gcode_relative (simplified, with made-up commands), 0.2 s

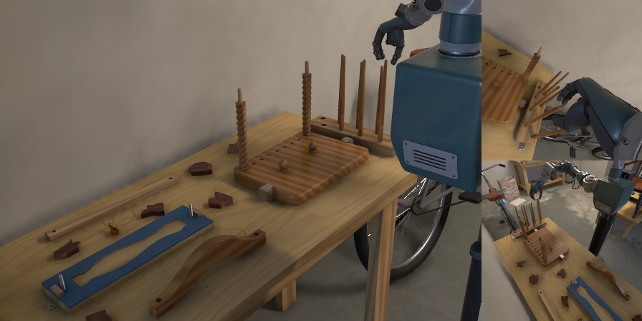R 412 -402 1095, 10 -2 -99, 98 -18 10, 31, tips 15 24 125, 23 70 125, 6 70 126, -10 40 66, -21 39 60. Base. Camera -337 947 1558, 63 -63 -46, -72 -69 -5

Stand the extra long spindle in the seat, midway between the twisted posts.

G91 G1 X-0.6 Y-0.7 Z-18.1 A0.0 B0.0 C0.0 S31.0
